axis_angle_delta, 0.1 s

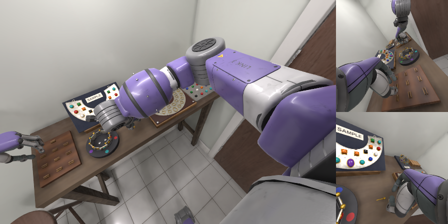R 487 -95 34, 0 0 -100, 71 -71 0, 5, tips 17 32 106, 18 62 108, 6 43 73, -10 40 65. L 538 245 74, 7 -19 -98, -31 93 -20, 16, tips 15 -31 124, 24 -61 125, 6 -62 125, -10 -40 66. Base. Head -34 52. Camera 149 -42 508, 51 -34 -79, -56 -83 0

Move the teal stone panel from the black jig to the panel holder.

right position: 0.0 0.0 0.2; rotation: -0.31 0.94 0.16 0.1; gripper: 0.5; thumb: 0.0 0.0 0.0; index: 0.0 0.0 0.0; middle: 0.1 0.0 0.1; ring: 0.0 0.0 0.1
left position: 0.0 0.0 0.0; gripper: 1.6; thumb: 0.0 0.0 0.0; index: 0.0 -0.1 0.0; middle: 0.0 0.0 0.0; ring: 0.0 0.0 0.0
